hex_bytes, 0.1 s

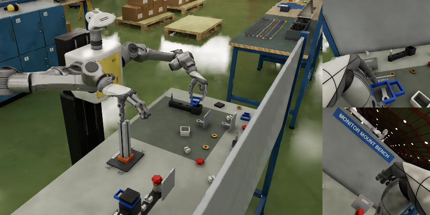R -94 595 972, 35 89 -28, 77 -45 -45, 104, tips 9 -10 133, 25 112 135, 6 113 135, -11 113 131. L 209 787 1495, -18 87 -46, -93 0 36, 30, tips 13 -17 134, 16 -77 135, 7 -48 68, -11 -47 60. Base. Camera 940, 1 50 87, 100 -1 0

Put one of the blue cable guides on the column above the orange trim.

80080080080080080000080080080080080080080080080080080080095080182B7848128C2DC5800800800800800800800800800800800800800800800
